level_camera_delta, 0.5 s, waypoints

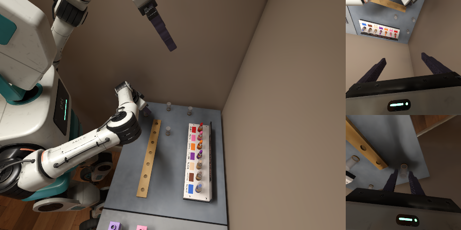R -114 814 669, 29 91 31, -73 0 68, 38. L -8 309 573, 48 87 14, -28 0 96, 128. Base. Camera 858, 4 79 62, 100 -5 0

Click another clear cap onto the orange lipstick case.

R501507499500500500462 L500500500
